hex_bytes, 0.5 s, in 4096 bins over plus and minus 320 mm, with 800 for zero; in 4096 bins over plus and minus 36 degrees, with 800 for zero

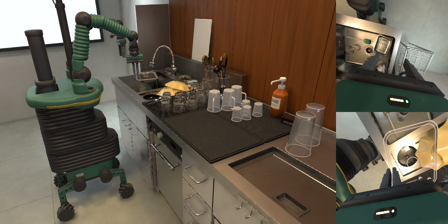R -235 431 1588, 0 100 0, 98 0 21, 7. L -425 387 2138, 0 100 0, -45 0 89, 80. Base. Camera 835, -2 41 91, 100 4 0

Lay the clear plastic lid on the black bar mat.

7F7803803800800800FEB8007F57FC7F880080044E80D4E77F6
